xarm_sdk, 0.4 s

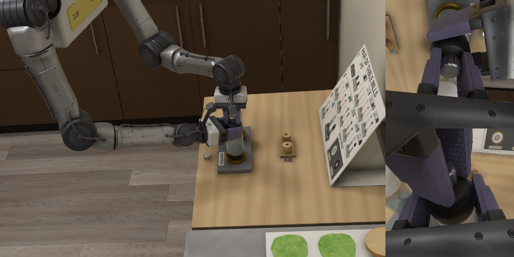R 503 35 982, 77 62 -18, 63 -78 0, 55. L 503 35 1021, 0 0 -100, -99 -15 0, 24. Base. Camera 998 -1519 2127, -31 76 -57, 95 30 -11
right.set_servo_cartesian([503.5, 34.6, 982.1, -179.7, -79.8, 38.6])
right.set_gripper_position(495)
left.set_servo_cartesian([502.6, 34.6, 1020.5, -180.0, -0.2, -81.6])
left.set_gripper_position(215)
base.move(0.0, 0.0, 0.0)

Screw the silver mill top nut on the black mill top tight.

right.set_servo_cartesian([503.3, 34.8, 982.0, -179.8, -79.8, 38.7])
right.set_gripper_position(407)
left.set_servo_cartesian([502.0, 34.1, 1020.5, -180.0, -0.2, -132.7])
left.set_gripper_position(0)
base.move(0.0, -0.1, 0.0)
